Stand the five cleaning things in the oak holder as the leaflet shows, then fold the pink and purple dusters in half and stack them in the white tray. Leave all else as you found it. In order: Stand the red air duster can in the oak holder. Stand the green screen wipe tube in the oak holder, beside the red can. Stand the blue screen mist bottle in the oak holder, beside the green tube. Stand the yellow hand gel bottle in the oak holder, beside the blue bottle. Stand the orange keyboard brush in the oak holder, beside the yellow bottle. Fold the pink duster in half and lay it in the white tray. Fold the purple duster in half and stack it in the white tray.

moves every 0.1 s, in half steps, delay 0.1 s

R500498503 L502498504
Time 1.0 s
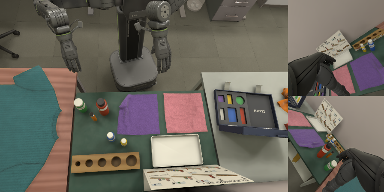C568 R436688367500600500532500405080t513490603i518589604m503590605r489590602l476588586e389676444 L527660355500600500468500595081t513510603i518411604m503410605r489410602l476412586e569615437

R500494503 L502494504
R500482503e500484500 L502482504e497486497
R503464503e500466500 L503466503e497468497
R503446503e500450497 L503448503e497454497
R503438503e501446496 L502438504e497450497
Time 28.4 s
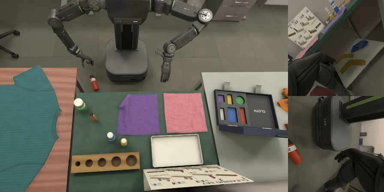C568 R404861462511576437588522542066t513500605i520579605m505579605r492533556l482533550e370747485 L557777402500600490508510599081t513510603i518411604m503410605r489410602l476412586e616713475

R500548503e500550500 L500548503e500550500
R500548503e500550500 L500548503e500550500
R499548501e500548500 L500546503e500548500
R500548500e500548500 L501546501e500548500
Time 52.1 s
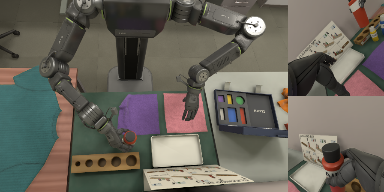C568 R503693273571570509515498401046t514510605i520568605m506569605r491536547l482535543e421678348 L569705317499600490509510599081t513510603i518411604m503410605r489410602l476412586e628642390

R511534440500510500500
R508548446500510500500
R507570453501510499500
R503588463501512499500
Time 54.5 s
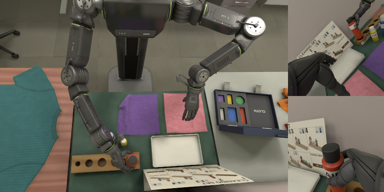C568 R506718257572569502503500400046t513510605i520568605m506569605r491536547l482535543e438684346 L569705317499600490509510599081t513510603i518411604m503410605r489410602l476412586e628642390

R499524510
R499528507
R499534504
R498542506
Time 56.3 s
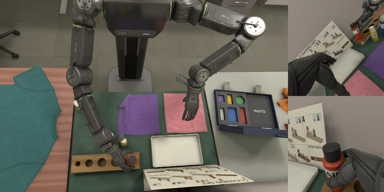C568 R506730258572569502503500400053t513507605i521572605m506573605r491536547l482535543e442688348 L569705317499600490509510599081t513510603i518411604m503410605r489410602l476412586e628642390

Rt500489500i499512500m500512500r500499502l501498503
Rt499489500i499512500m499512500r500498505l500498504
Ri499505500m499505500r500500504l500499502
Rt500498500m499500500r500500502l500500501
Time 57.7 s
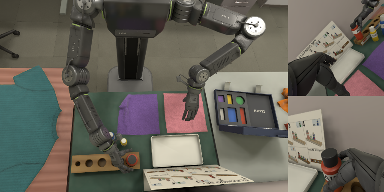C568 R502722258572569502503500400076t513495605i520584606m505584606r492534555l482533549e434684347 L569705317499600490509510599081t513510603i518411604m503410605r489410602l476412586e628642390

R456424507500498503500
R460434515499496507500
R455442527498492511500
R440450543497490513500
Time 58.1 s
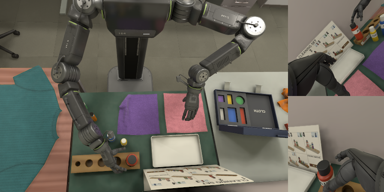C568 R494709259570571503504500400076t513495605i520584606m505584606r492534555l482533550e425680348 L569705317499600490509510599081t513510603i518411604m503410605r489410602l476412586e628642390

R421458561495488517500
R408468573496486520500
R401476581496486523500e401474554
R402486584496484523500e406472561
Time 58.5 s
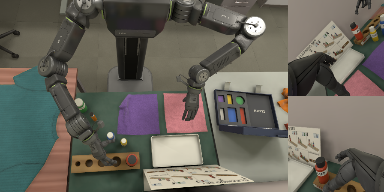C568 R480702269562579505511497401076t513495605i520584606m505584606r492534555l482533550e408677356 L569705317499600490509510599081t513510603i518411604m503410605r489410602l476412586e628642390

R403492585496484523500e410468565
R403498585496484523500
R405502586497486521500
R405506589497486521500
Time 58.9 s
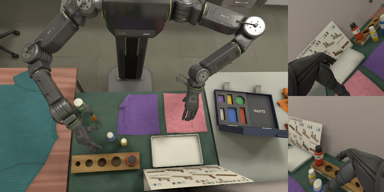C568 R465701282551586506519496402076t513495605i520584606m505584606r492534555l482533550e396673365 L568705317499600490509510599081t513510603i518411604m503410605r489410602l476412586e628642390

R408510592497484521500
R412514593496484523500
R414518594496484523500
R419524597496484523500
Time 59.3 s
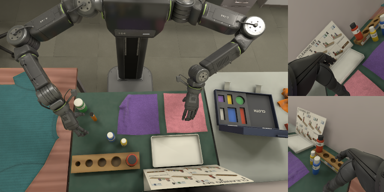C568 R448703298539592508527497404076t513495605i520584606m505584606r492534555l482533550e384665380 L568705317499600490509510599081t513510603i518411604m503410605r489410602l476412586e628642390

R425530599496486523500
R438538603496486523500
R454546603497486521500
R476550594497486519500
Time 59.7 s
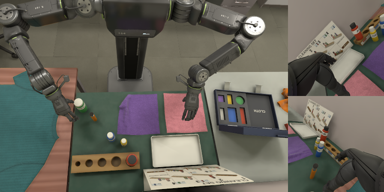C568 R433709317523597507536498407076t513495605i520584606m505584606r492534555l482533550e375650399 L568705317499600490509510599081t513510603i518411604m503410605r489410602l476412586e628642390

R497548575497488516500
R509542553498492511500
R510534531499496507500
R505522515
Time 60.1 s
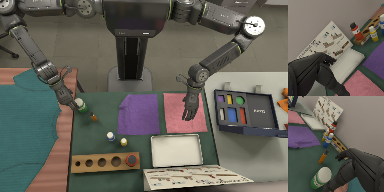C568 R432718329514599506542499409076t513495605i520584606m505584606r492534555l482533550e374646403 L568705317499600490509510599081t513510603i518411604m503410605r489410602l476412586e628642390

R503512505
hold
hold
hold
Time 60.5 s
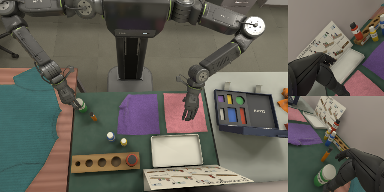C568 R432720330513599506543500410076t513495605i520584606m505584606r492534555l482533550e374646402 L568705317499600490509510599081t513510603i518411604m503410605r489410602l476412586e628642390

hold
hold
hold
R503500500
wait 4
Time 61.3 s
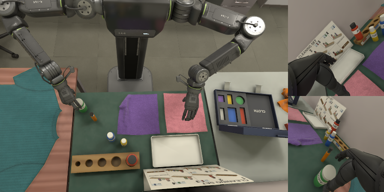C568 R432720330513599506543500410076t513495605i520584606m505584606r492534555l482533550e374647402 L568705317499600490509510599081t513510603i518411604m503410605r489410602l476412586e628642390

R501514501t500505500i500496500m500496500
R501532501
R501548501m500496500
R501550501t500504500i500497500m500496500
R501544501t500504500i500497500m500496500
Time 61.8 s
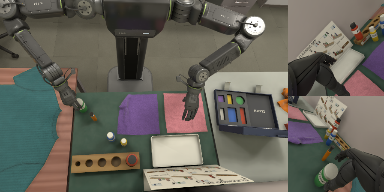C568 R433725329513599506543500410068t513500605i520580606m505580606r492534555l482533550e375649401 L568705317499600490509510599081t513510603i518411604m503410605r489410602l476412586e628642390

R501532501t500504500i500497500m500496500
R500518503t500504500i500497500m500496500
Rt500504500i500497500m500495500
Rt500504500i500497500m500495500
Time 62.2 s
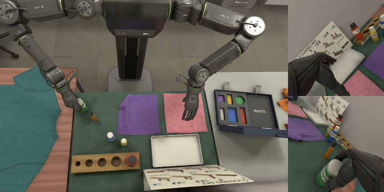C568 R433732329513599506543500410058t513505605i519575606m505575606r492534555l482533550e375653399 L568705317499600490509510599081t513510603i518411604m503410605r489410602l476412586e628642390

Rt500504500i500497500m500495500
R500498500t500504500i500497500m500495500
Rt500504500i500497500m500495500
Rt500504500i501497500m500494500
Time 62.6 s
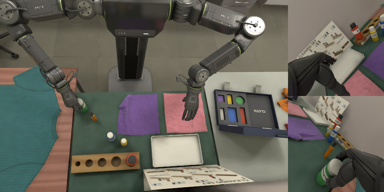C568 R433732329513599506543500410048t513509605i519572606m505569606r492534555l482533550e375653399 L568705317499600490509510599081t513510603i518411604m503410605r489410602l476412586e628642390

Rt500504500i501496500m500497500
Rt500499500i500496500m500500499
Ri500495500
Ri500495500
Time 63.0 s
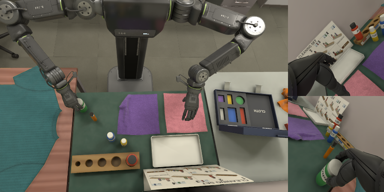C568 R433732329513599506543500410045t513510605i520567606m505567605r492534555l482533550e375653399 L568705317499600490509510599081t513510603i518411604m503410605r489410602l476412586e628642390

Rt500503500i500498500m500498500
Rt501514498i499496499m500494499r500500499l500500499
Rt501522496i499492498m500490498r500500497l500500498
Rt502523496i499489498m500490498
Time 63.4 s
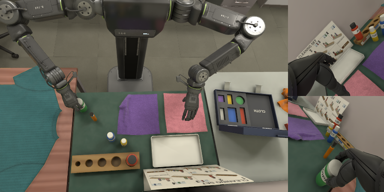C568 R433732329513599506543500410042t513511604i520566606m505566605r492534555l482533549e375653399 L568705317499600490509510599081t513510603i518411604m503410605r489410602l476412586e628642390

R500496503t501523495i499486498m500487497l501500498
R497478495r500500498l501500498
R493456483500502500500m500488497r500500498
R494438455500504500500t502524495r500500498l500500498
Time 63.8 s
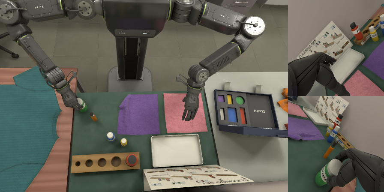C568 R432730329513599506543500410041t513511604i520565605m505565605r492534552l483533547e375652399 L568705317499600490509510599081t513510603i518411604m503410605r489410602l476412586e628642390

R503430430500506500500
R519434407500508500500i498488498r500500498l500500498
R535442395500510500500e527558428
R549450388499510501500
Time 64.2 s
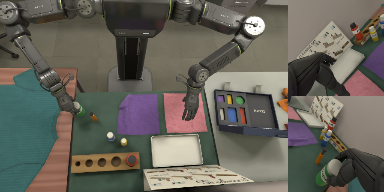C568 R433719316513599506539501408041t513511604i520565606m505565605r492534550l482533545e377658392 L568705317500600490509510599081t513510603i518411604m503410605r489410602l476412586e628642390

R559458389497510500500r500501498l500501499
R566464390497510500500
R572470392497510500500
R574474395499510501500
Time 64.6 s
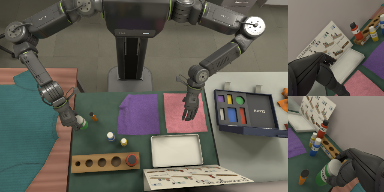C568 R442712298513599505534501406041t513511604i520565605m505565605r492535548l482534544e384666379 L568705317500600490509510599081t513510603i518411604m503410605r489410602l476412586e628642390

R577480395499510501500
R582484396497510500500
R585490399497510500500
R589496403497510500500e608500414
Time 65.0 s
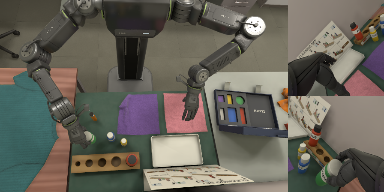C568 R457708277514599505528501404041t513511604i520565606m505565605r492535548l482534543e404673357 L568705317500600490509510599081t513510603i518411604m503410605r489410602l476412586e628642390

R592502408497512500500
R597514418497512500500
R598524429497510500500
R588536452496508502500
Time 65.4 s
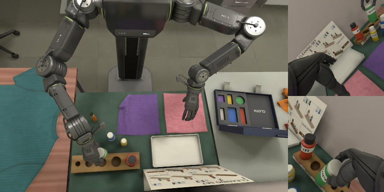C568 R474709261514599504522501402041t513511604i520565605m505565605r492535548l482534543e425672344 L569705317500600490509510599081t513510603i518411604m503410605r489410602l476412586e628642390

R571542475496508502500
R545542494
R521532503
R504518504
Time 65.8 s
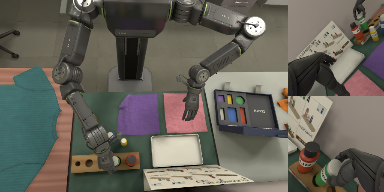C568 R486716256514599503518500402041t513511604i520565605m505565605r492535548l482534543e435674342 L569705317499600490509510599081t513510603i518411604m503410605r489410602l476412586e628642390

hold
R499502501500500500500
hold
hold
